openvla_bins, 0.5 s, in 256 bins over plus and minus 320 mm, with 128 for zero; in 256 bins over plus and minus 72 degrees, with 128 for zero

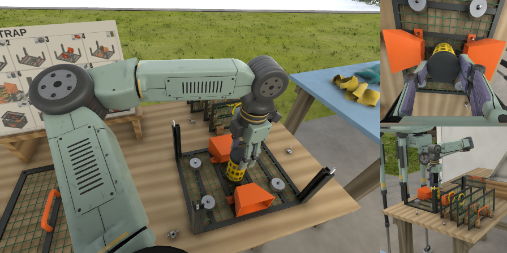R 147 81 530, 0 72 69, 33 65 -68, 56. Base. Head -24 44. Camera 550, 0 -72 -69

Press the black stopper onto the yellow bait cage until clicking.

128 129 128 128 128 128 94 128 128 128 128 128
